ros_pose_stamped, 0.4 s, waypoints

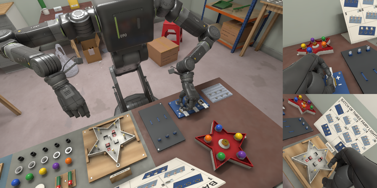R 397 -329 952, 0 0 -100, 94 34 0, 17, tips 15 24 124, 15 69 125, 7 43 74, -10 40 66, -21 39 60. L 473 111 812, 21 -42 -88, -98 -12 -17, 0, tips 17 -38 106, 19 -54 108, 7 -43 69, -10 -41 62, -21 -40 55. Base. Camera 817 -205 1420, -65 20 -74, 37 93 -8
right_pose: {position: {x: 0.3972, y: -0.3289, z: 0.9518}, orientation: {x: -0.573, y: -0.819, z: 0.000, w: 0.002}}
right_gripper: {position: 0.0167}
right_thumb: {thumb_x: 0.0151, thumb_y: 0.0245, thumb_z: 0.1244}
right_index: {index_x: 0.0155, index_y: 0.0690, index_z: 0.1254}
right_middle: {middle_x: 0.0067, middle_y: 0.0433, middle_z: 0.0736}
right_ring: {ring_x: -0.0095, ring_y: 0.0400, ring_z: 0.0663}
right_little: {little_x: -0.0215, little_y: 0.0390, little_z: 0.0595}
left_pose: {position: {x: 0.4735, y: 0.1106, z: 0.8118}, orientation: {x: 0.713, y: -0.658, z: 0.226, w: 0.088}}
left_gripper: {position: 0.0000}
left_thumb: {thumb_x: 0.0172, thumb_y: -0.0379, thumb_z: 0.1064}
left_index: {index_x: 0.0188, index_y: -0.0542, index_z: 0.1081}
left_middle: {middle_x: 0.0066, middle_y: -0.0432, middle_z: 0.0690}
left_ring: {ring_x: -0.0098, ring_y: -0.0408, ring_z: 0.0615}
left_little: {little_x: -0.0209, little_y: -0.0400, little_z: 0.0555}
base: {forward: 0.0000, left: 0.0000, turn_left: 0.000}

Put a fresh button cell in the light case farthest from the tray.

right_pose: {position: {x: 0.3971, y: -0.3286, z: 0.9520}, orientation: {x: -0.573, y: -0.819, z: 0.000, w: 0.002}}
right_thumb: {thumb_x: 0.0153, thumb_y: 0.0248, thumb_z: 0.1244}
right_index: {index_x: 0.0154, index_y: 0.0689, index_z: 0.1253}
right_middle: {middle_x: 0.0067, middle_y: 0.0434, middle_z: 0.0738}
right_ring: {ring_x: -0.0096, ring_y: 0.0400, ring_z: 0.0665}
right_little: {little_x: -0.0213, little_y: 0.0391, little_z: 0.0595}
left_pose: {position: {x: 0.4740, y: 0.1084, z: 0.8041}, orientation: {x: 0.712, y: -0.658, z: 0.227, w: 0.088}}
left_gripper: {position: 0.0004}
left_thumb: {thumb_x: 0.0173, thumb_y: -0.0410, thumb_z: 0.1049}
left_index: {index_x: 0.0188, index_y: -0.0514, index_z: 0.1063}
left_middle: {middle_x: 0.0065, middle_y: -0.0432, middle_z: 0.0688}
left_ring: {ring_x: -0.0100, ring_y: -0.0401, ring_z: 0.0619}
left_little: {little_x: -0.0205, little_y: -0.0400, little_z: 0.0554}
base: {forward: 0.0001, left: -0.0001, turn_left: 0.000}
